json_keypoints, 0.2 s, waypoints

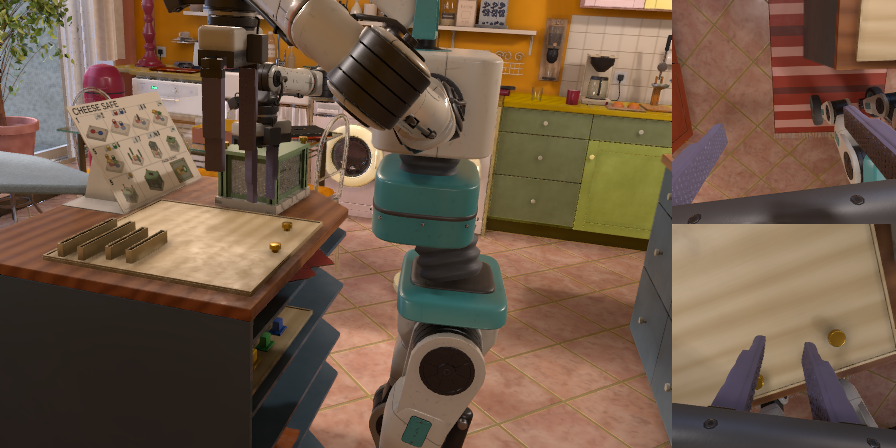R 403 -108 968, 0 0 -100, -58 -81 0, 41. L 310 369 1170, 0 0 -100, 0 -100 0, 128. Base. Camera 38 1182 1356, 14 -94 -32, -98 -16 5
{"right": {"points": [402.9, -107.6, 1088.3, 421.0, -83.3, 968.3, 385.6, -132.7, 968.3]}, "left": {"points": [310.2, 369.3, 1290.4, 310.4, 295.3, 1170.4, 310.2, 443.3, 1170.4]}, "base": [0.0, 0.0, 0.000]}

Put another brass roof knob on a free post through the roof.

{"right": {"points": [385.8, -84.7, 1076.3, 399.6, -57.7, 956.3, 372.9, -112.3, 956.3]}, "left": {"points": [310.2, 369.5, 1290.3, 310.4, 295.5, 1170.3, 310.2, 443.5, 1170.3]}}
